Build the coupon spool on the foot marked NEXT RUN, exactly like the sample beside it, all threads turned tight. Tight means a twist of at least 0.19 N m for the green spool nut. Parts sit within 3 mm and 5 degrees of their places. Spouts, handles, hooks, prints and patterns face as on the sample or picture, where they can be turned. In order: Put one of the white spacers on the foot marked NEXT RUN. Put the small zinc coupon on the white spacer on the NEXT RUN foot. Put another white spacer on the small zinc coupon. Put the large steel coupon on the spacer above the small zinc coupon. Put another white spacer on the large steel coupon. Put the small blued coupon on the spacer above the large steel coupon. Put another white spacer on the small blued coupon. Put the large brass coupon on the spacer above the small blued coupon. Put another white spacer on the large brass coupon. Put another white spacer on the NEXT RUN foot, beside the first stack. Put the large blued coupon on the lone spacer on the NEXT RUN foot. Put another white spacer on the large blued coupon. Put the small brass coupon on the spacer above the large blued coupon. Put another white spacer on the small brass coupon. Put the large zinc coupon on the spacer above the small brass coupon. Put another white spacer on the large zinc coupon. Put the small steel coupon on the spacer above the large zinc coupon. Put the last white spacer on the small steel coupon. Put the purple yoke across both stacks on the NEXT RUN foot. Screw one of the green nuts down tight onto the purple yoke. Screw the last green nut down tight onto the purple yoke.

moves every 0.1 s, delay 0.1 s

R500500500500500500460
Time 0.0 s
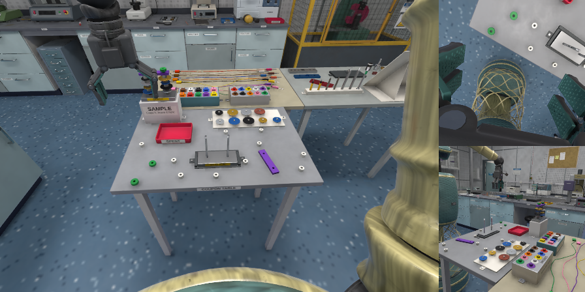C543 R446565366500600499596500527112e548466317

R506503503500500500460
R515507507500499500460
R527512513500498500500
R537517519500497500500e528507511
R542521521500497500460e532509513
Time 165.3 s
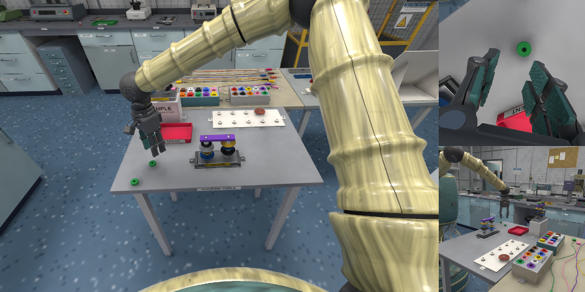C543 R442626383501600499426501567043e548511362

R487525499501483501500
R495517500500484501500
R499508500500490501500
hold
hold
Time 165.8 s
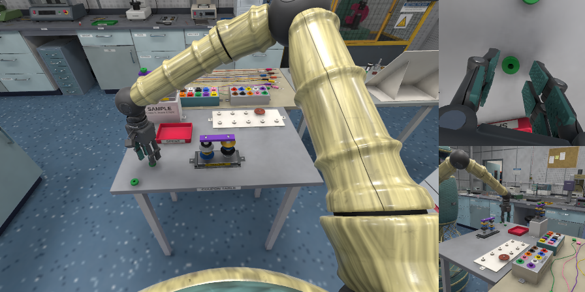C543 R437636382500600500411500546043e541519366

hold
R501508500e500506503
R502516500e498510504
R501517500e497509504
R500513500
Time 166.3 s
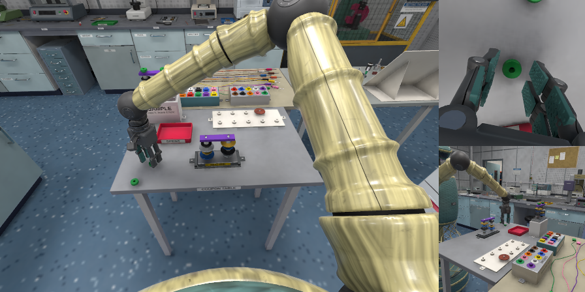C543 R438640382500600500412500547043e541521367

R500508500
R500505500
hold
hold
R500499499500500500475
hold
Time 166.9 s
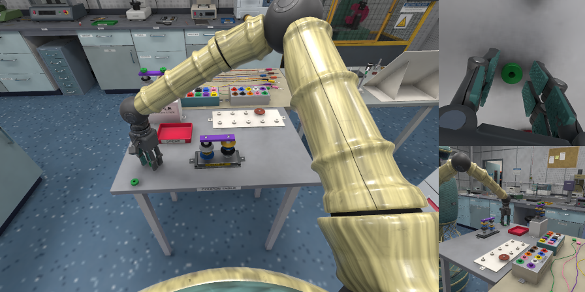C543 R437643383500600500412500547043e540524368

R500500500
hold
hold
R500500500500500500491
R500498500
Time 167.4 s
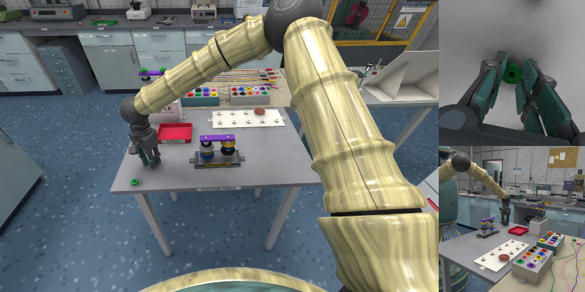C543 R437643382500600500412500547023e540524368

R500487500
R500473499500499500500
R500458499500496500500e512483493
R501448499500492500500e516482492
R506445501500486499500e521481491
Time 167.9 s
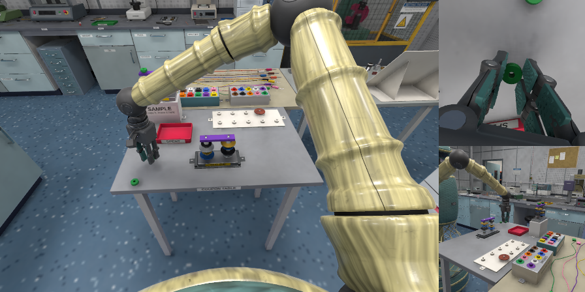C543 R438633382499600500410499544023e543519366

R513446501500482499500e526483492
R525453502500481500500e537487494
R538462504500481500500e546491494
R548474505500481500500e552497494
R552483505500481499500e554502495
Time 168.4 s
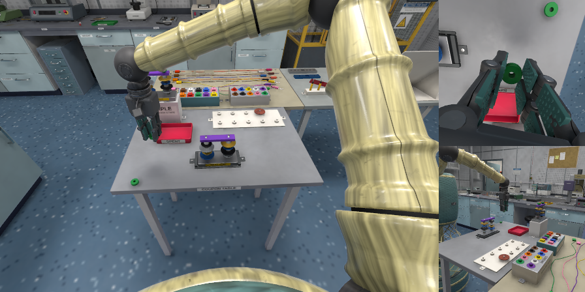C543 R448607383499600500401499515023e560510362

R554489505500480499500e555506494
R556492505500480499500e556508492
R557494505500481499500e556511490
R557494505500481499500e555512488
R556495505500481499500e553514486
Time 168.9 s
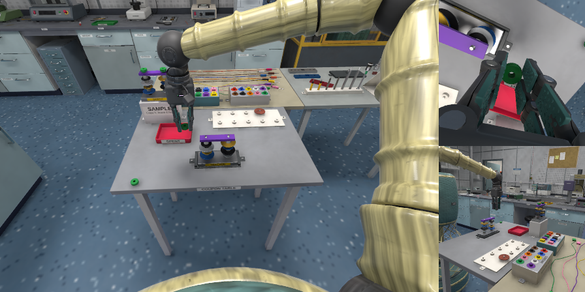C543 R477600385499600501402499478023e591513357

R555495505500481499500e551515484
R553496505499481499500e548516483
R549497505500481499500e544516483
R536501503500486499500e531514488
R523503502500492499500
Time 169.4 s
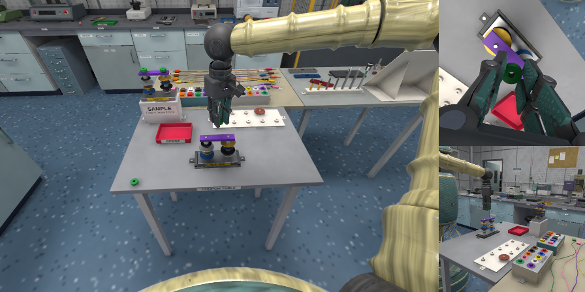C543 R505597388499600500416499446023e618521348

R510503501
R503501500500499499500
hold
hold
R499515501
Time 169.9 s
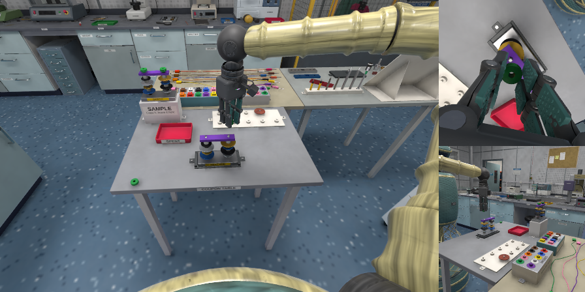C543 R512598388500600500420500439023e623524346

R499528503
R499528503
R500518501e500510505
R500508499e500507503
hold
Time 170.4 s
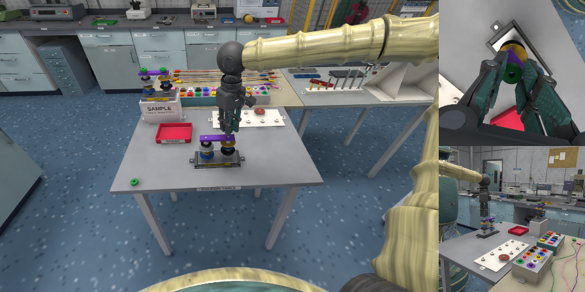C543 R512608389500600500420500439023e622527348

R499500500
hold
hold
R500501500
R500502500
R499504500
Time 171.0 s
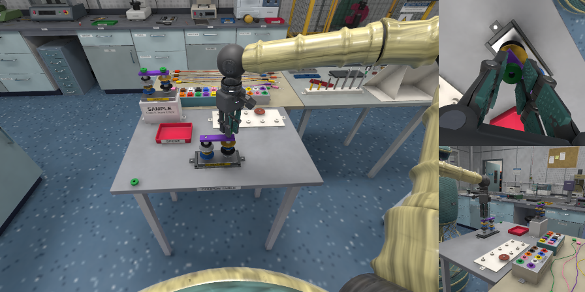C543 R512609389500600500420500439023e623528349

R499505500
R500505499
R500500500
hold
hold
